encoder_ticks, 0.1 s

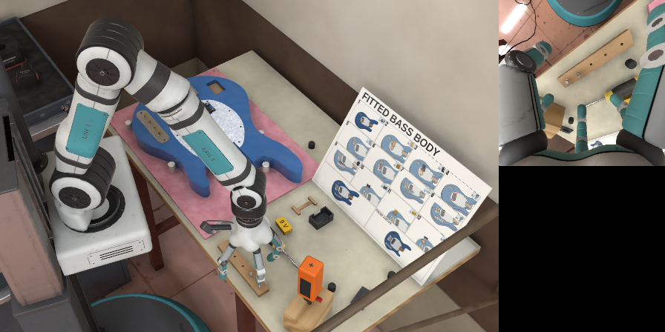R joints 26 14 137 0 30 -42, 380 -153 74, 0 0 -100, 96 29 0, 108, tips 0 -79 147, 111 -36 130, 36 50 147, -27 36 147, -59 -19 147. Torso joints 665. Base. Camera 116 -981 1354, 21 64 -74, 94 -33 -2
2341,2202,3605,2048,2384,1566,108,0,-79,147,111,-36,130,36,50,147,-27,36,147,-59,-19,147,665,0,0,2048

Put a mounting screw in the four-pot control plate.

2338,2202,3605,2047,2384,1570,108,0,-79,147,111,-37,129,36,50,147,-26,36,147,-58,-19,147,665,-4,-10,2048
